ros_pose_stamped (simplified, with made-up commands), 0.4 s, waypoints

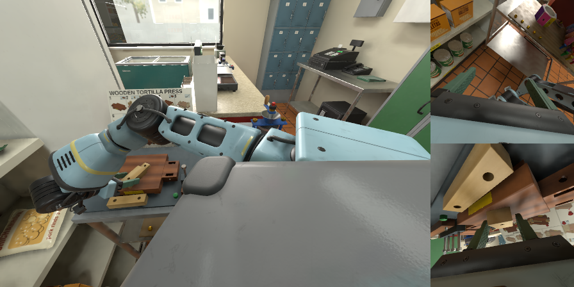R 571 -254 893, -3 -76 -65, 100 -3 0, 56. L 188 209 717, 47 -57 -67, -63 -75 20, 110. Base. Head -66 40. Camera 136 -78 1348, 31 -70 -64, -92 -40 0
right_pose: {position: {x: 0.5709, y: -0.2537, z: 0.8927}, orientation: {x: 0.651, y: 0.631, z: -0.304, w: 0.291}}
right_gripper: {position: 0.0564}
left_pose: {position: {x: 0.1879, y: 0.2095, z: 0.7165}, orientation: {x: 0.872, y: -0.276, z: 0.340, w: 0.221}}
left_gripper: {position: 0.1100}
base: {forward: 0.0000, left: 0.0000, turn_left: 0.000}
head: {pan: -1.158, tilt: 0.698}

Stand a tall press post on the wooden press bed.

right_pose: {position: {x: 0.5702, y: -0.2567, z: 0.8868}, orientation: {x: 0.652, y: 0.630, z: -0.305, w: 0.291}}
right_gripper: {position: 0.0316}
left_pose: {position: {x: 0.1879, y: 0.2093, z: 0.7167}, orientation: {x: 0.872, y: -0.276, z: 0.339, w: 0.221}}
base: {forward: 0.0000, left: -0.0001, turn_left: 0.000}
